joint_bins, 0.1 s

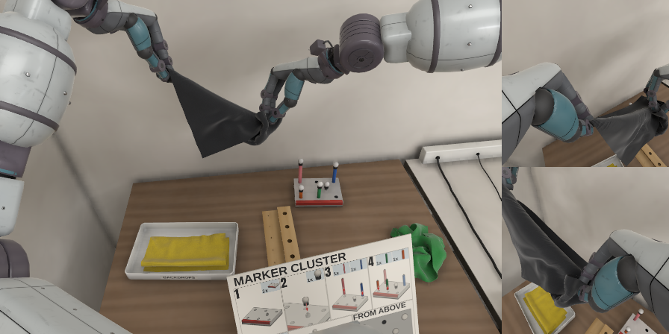R joints 123 39 -108 107 84 -35 70, 706 55 461, -14 51 -85, 96 27 0, 0, tips 22 52 151, 30 70 154, 6 69 153. L joints 92 50 -43 90 88 -86 20, 752 271 598, -12 -32 -94, -93 36 0, 0, tips 19 -46 154, 27 -63 155, 6 -58 153. Torso joints 531. Base. Camera 28 240 931, 73 -14 -66, -24 -97 -6

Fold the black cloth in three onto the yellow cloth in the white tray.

128 128 128 128 128 128 128 43 127 117 130 128 137 129 128 134 129 128 128 128 128 128 128 128 1 128 128 128 128 128 128 128 128 128 128 128 128 128
